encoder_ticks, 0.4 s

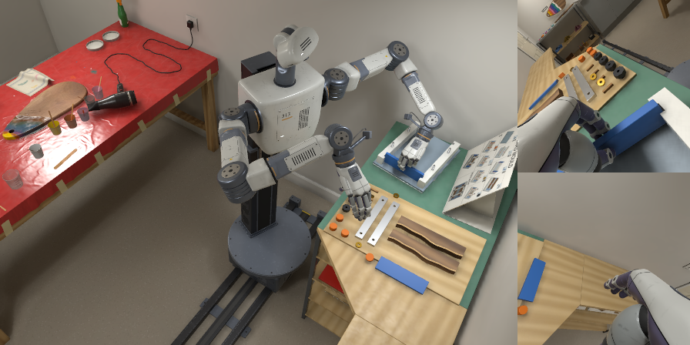R joints 103 30 -74 104 -110 98 -110, 551 -73 1222, 0 0 -100, 100 0 0, 96, tips 15 -12 123, 21 106 124, 4 106 125, -13 107 122, -28 104 102. L joints 81 98 -108 102 131 -58 -94, 345 443 906, 2 -5 -100, -23 97 -5, 7, tips 15 -36 124, 23 -58 125, 6 -58 126, -10 -43 56, -22 -41 51. Torso joints 740. Base. Camera 1120 -781 2296, -57 36 -74, 53 85 1
3215,2392,1203,3231,799,3159,791,96,15,-12,123,21,106,124,4,106,125,-13,107,122,-28,104,102,2972,3159,823,3211,3538,1389,975,7,15,-36,124,23,-58,125,6,-58,126,-10,-43,56,-22,-41,51,740,0,0,2048

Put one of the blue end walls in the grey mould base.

3214,2392,1204,3232,799,3158,791,96,15,-12,123,21,106,124,4,106,125,-13,107,122,-28,104,102,2966,3154,816,3206,3542,1400,965,0,15,-44,122,23,-54,124,6,-54,124,-10,-43,55,-21,-41,52,740,0,0,2048
